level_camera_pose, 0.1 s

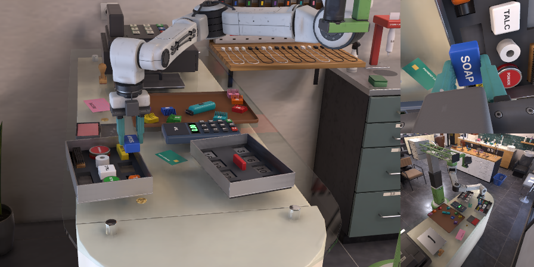R -162 565 1310, 1 100 0, -96 1 -27, 37. Base. Camera 1660, 1 38 92, 100 -3 0
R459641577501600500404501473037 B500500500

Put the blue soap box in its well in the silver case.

R457643575500600500405500469032
